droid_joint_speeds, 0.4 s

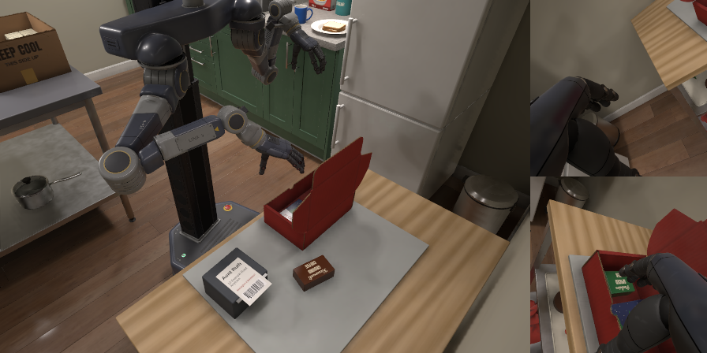R joints 69 69 -97 127 52 -57 26, 402 -122 938, 8 7 -99, 80 59 11, 96, tips 15 -12 123, 21 106 124, 4 106 125, -13 107 122, -28 104 102. L joints 101 45 -28 139 91 -115 2, 266 323 1059, 14 -3 -99, -98 16 -14, 96, tips 15 11 123, 21 -105 125, 4 -105 125, -13 -105 122, -28 -103 103. Torso joints 569. Base. Camera 793 -863 1618, -39 65 -65, 86 51 -1

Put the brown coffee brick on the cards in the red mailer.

[0.73, 0.29, 0.00, -0.32, 1.21, 0.37, -1.47, 0.00, 0.000, 0.000, 0.000, 0.000, 0.000, 0.000, 0.000, 0.000, 0.000, 0.000, 0.000, 0.000, 0.000, 0.000, 0.000, -0.01, 0.01, 0.00, 0.00, 0.00, 0.00, 0.01, 0.00, 0.000, 0.000, 0.000, 0.000, 0.000, 0.000, 0.000, 0.000, 0.000, 0.000, 0.000, 0.000, 0.000, 0.000, 0.000, -0.002, 0.000, 0.000, 0.000]
